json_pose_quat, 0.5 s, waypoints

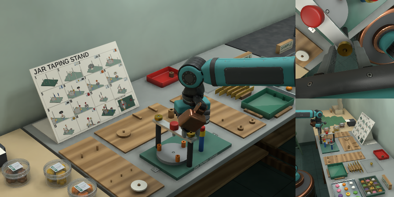R 468 89 139, 0 1 -100, -62 -78 0, 37. Base. Camera -201 1247 997, 52 -71 -48, -81 -59 0
{"arm": {"position": [0.468, 0.089, 0.139], "rotation": [0.002, -0.944, 0.330, 0.003], "gripper": 0.037}, "base": [0.000, 0.000, 0.000]}

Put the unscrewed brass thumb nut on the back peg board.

{"arm": {"position": [0.469, 0.089, 0.139], "rotation": [0.002, -0.557, 0.831, 0.003]}}
